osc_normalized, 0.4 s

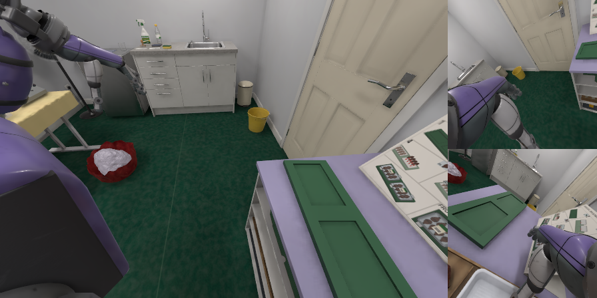R 424 -426 897, 0 0 -100, 80 60 0, 96, tips 15 -34 108, 21 127 109, 4 128 110, -13 128 107. L 349 471 1113, 0 0 -100, -100 0 0, 96, tips 15 12 123, 21 -106 124, 4 -106 125, -13 -107 122. Base. Head 32 42. Camera 168 44 1284, 62 39 -67, 53 -85 0

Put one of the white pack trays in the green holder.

[-0.256, -0.341, -0.155, 0.006, -0.004, 0.028, -1.00, 0.000, 0.000, 0.000, 0.000, 0.000, 0.000, 0.000, 0.000, 0.000, 0.000, 0.000, 0.000, 0.000, 0.000, 0.000, 0.000, 0.000, 0.000, -1.00, 0.000, 0.000, 0.000, 0.000, 0.000, 0.000, 0.000, 0.000, 0.000, 0.000, 0.000, 0.000, 0.000, 0.000, 0.000, 0.000, 0.000]
